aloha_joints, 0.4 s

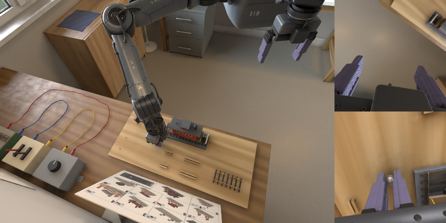R joints 86 68 -119 93 -57 -3 46, 415 -468 834, 0 1 -100, -93 37 0, 15. L joints 141 4 -104 113 -58 42 -154, 316 -54 1201, 0 0 -100, 0 -100 0, 94. Torso joints 618. Base. Camera 773 -367 1611, -56 -7 -83, 1 100 -9
[2.458, 0.064, -1.809, 1.976, -1.004, 0.736, -2.689, 1.00, 1.494, 1.192, -2.070, 1.621, -0.999, -0.050, 0.804, 0.15, 0.618, 0.000, 0.000, 0.000]

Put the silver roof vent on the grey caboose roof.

[2.457, 0.064, -1.810, 1.978, -1.004, 0.734, -2.689, 1.00, 1.666, 1.280, -2.039, 1.805, -1.195, -0.053, 0.892, 0.00, 0.619, 0.000, 0.000, 0.000]
